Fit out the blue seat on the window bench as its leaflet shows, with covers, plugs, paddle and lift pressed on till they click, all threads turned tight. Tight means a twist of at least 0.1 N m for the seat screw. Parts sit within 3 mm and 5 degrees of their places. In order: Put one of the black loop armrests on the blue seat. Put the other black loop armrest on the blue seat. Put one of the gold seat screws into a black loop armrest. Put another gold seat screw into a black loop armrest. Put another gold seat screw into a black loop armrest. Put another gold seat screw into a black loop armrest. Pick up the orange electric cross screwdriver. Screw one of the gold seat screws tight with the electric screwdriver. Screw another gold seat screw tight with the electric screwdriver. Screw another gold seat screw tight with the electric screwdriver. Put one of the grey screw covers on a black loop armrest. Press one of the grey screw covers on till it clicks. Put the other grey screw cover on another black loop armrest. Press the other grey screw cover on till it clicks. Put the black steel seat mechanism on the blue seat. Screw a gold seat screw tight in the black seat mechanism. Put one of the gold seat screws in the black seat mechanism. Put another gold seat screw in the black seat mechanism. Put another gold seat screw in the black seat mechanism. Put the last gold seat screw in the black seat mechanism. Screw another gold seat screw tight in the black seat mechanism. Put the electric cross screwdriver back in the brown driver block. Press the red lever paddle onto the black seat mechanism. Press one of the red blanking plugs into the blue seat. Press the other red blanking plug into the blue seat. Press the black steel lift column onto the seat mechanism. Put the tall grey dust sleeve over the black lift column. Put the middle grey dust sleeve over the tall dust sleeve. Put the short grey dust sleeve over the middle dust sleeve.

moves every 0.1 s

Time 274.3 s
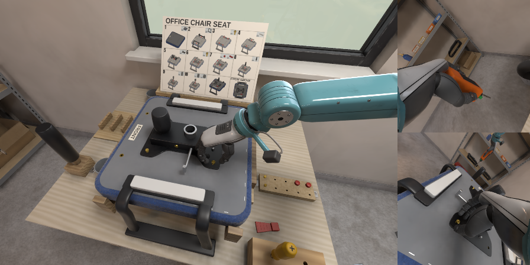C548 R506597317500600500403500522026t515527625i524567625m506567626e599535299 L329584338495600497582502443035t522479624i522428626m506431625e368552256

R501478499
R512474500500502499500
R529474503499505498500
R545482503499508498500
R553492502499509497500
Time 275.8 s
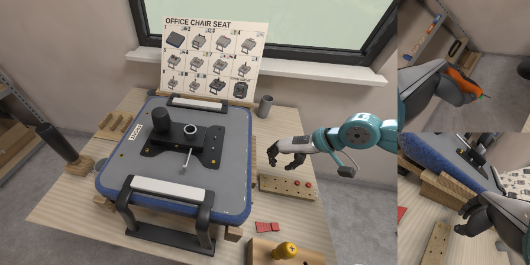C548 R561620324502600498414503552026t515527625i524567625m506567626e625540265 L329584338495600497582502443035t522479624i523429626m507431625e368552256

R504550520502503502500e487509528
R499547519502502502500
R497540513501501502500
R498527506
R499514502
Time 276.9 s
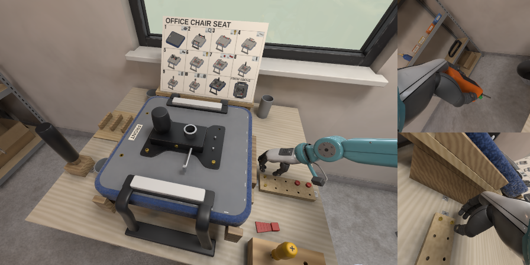C548 R561641331499600500416500554024t515527625i524567625m506566626e618548277 L329584338495600497582502443035t522479624i523429626m507431625e368552256

R498513498501501499500t500505499i500499500m500498499
R499516499t500501500
R499516499t500502500i500499500m500498500
R500513499t500501500
R500509500t500499500i500498500
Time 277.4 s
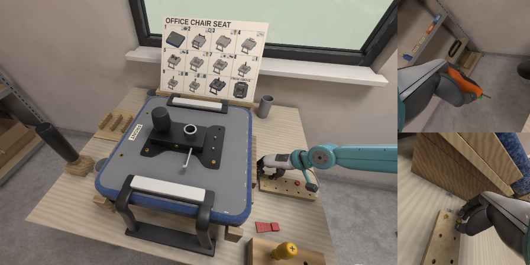C548 R560648330500600500416500554017t515532624i524565625m506563625e616551280 L329584338495600497582502443035t522479624i523429626m507431625e368552256

R500505500t500502500
R500504500t500499500
hold
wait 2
Rt500501500i500497500m500498500
Rt500503500i500496500m500496500
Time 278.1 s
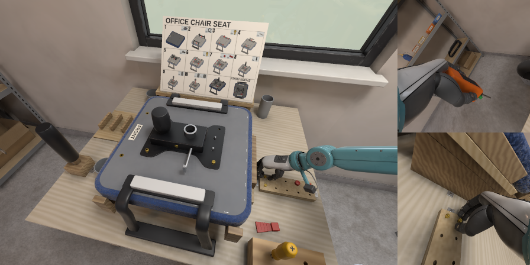C548 R560650331500600501416500554015t515532624i524562625m506562625e615552280 L329584338495600497582502443035t522479624i523429626m507431625e368552256

Ri500495500
Rt500503500i500495500m500496500
Rt500503501i500495500m500496501
Ri500494500m500496501
Rt500504500i500494500m500495500
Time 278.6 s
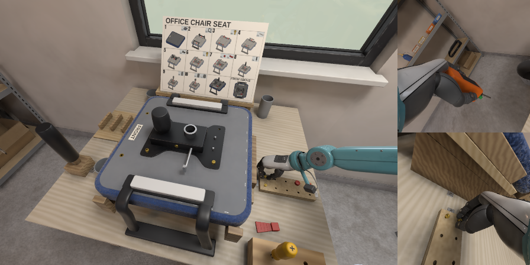C548 R560650331500600501416500554005t516536625i524556626m506556626e615552280 L329584338495600497582502443035t522479624i523429626m507431625e368552256

Rt500501500i500499500m500494500
Rt500504499i499498499m500499499
R501501499
Rm500501499
hold
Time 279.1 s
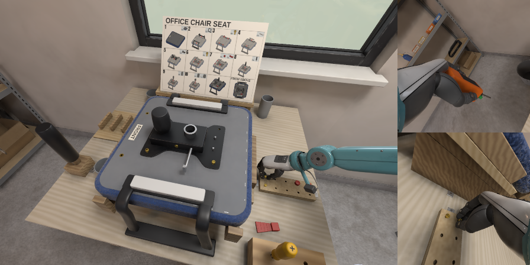C548 R560650331500600501416500554004t515537625i524555626m506555625e615552280 L329584338495600497582502443035t522479624i523429626m507431625e368552256

hold
hold
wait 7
R500499500
R500496500
R500491500
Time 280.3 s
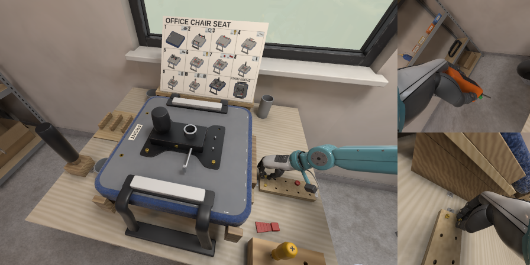C548 R560648330500600501416500554004t515537625i524555626m506555625e615552280 L329584338495600497582502443035t522479624i523429626m507431625e368552256

R501486501
R501476503e505486497
R504466507
R508459516
R511457523
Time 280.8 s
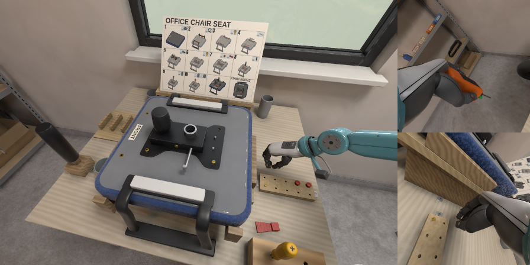C548 R563632335500600501416500554003t515537625i524555626m506555625e619545276 L329584338495600497582502443035t522479624i523429626m507431625e368552256

R509454525
R504452524
R499451521
R492451517e498484505
R484451513
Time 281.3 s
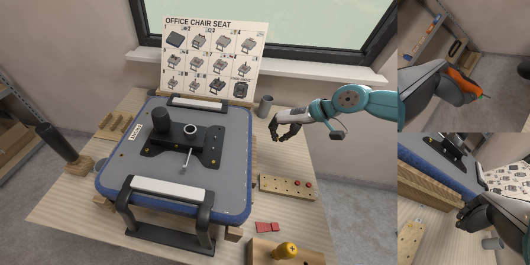C548 R562607346500600501416500554003t515537625i524555626m506555625e619538276 L329584338495600497582502443035t522479624i523429626m507431625e368552256

R477453509
R470457505
R465460502
R459466499
R455473498e482482521
